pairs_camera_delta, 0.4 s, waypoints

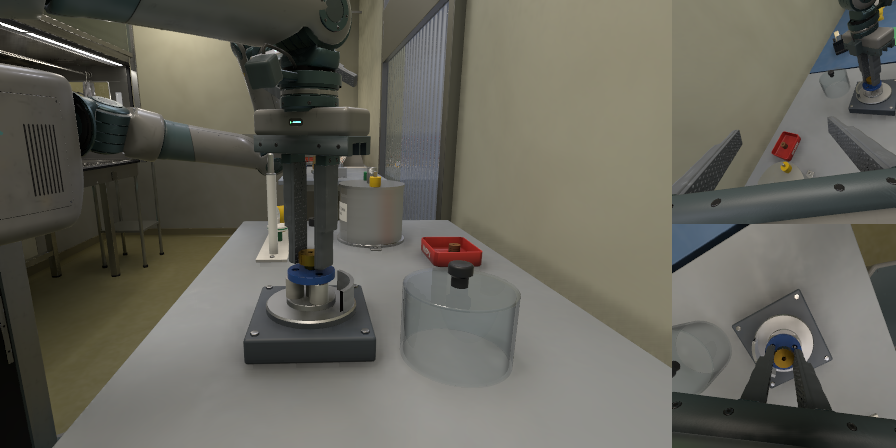R -30 36 464, -1 97 23, -83 -13 54, 27. L -19 -263 767, 68 56 -46, -73 49 -48, 128. Base. Camera 1088, 0 -97 -22

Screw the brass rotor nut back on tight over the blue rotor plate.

R: position x=+0 y=+0 z=-1 rotation rx=-0.4 ry=-3.3 rz=-0.4 grip=+15 | L: position x=+0 y=+0 z=+0 | base forward=+0 left=+0 turn_left=+0.0
